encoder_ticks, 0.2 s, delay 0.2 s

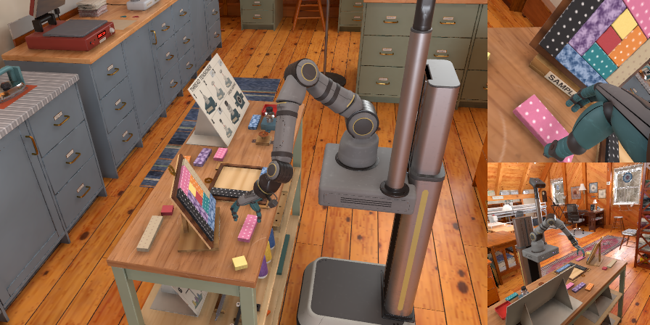R joints -8 45 47 117 78 -52 -56, 395 285 829, 0 0 -100, 100 2 0, 64, tips 12 1 105, 18 77 106, 3 78 106. Torso joints 549. Base. Camera 103 1377 1796, 22 -81 -55, -97 -23 -5
1960,2559,2578,3384,2935,1461,1405,64,12,1,105,18,77,106,3,78,106,549,0,0,2048

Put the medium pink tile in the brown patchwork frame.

1934,2584,2568,3363,2953,1423,1441,64,12,1,104,18,77,106,3,78,106,549,0,0,2048
